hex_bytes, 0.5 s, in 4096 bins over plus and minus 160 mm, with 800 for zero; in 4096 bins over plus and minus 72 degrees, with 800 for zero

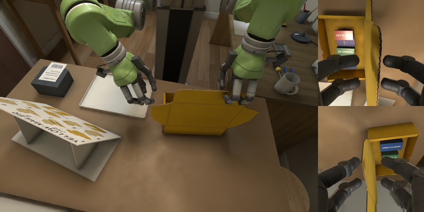R -14 409 321, 49 87 -7, 14 0 99, 30, tips 19 -23 147, 18 23 147, -18 23 146, -18 -23 147. L 225 372 303, 0 99 -11, -2 -11 -99, 30, tips 18 23 131, 18 -23 130, -18 -23 130, -18 23 131. Base. Camera 642, 5 82 56, 100 -6 0

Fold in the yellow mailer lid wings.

7BE7AB7C87D97D9795C388008008008008008008008008008008008008057F58448297FD800E518007B880080086580080086580180079C800800800800
